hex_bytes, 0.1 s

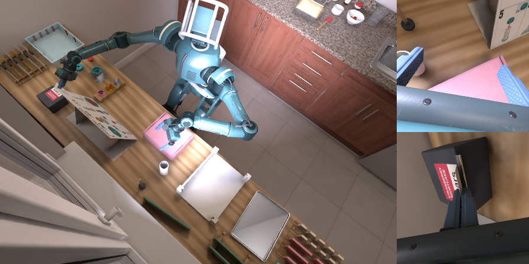R -665 1264 873, -47 68 -56, 43 73 53, 0. L -45 1143 521, -62 77 -17, -26 0 97, 110. Base. Camera 1357, 12 89 44, 99 -14 0

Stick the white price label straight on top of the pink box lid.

800800800800800800F59800800800800800800000800800800
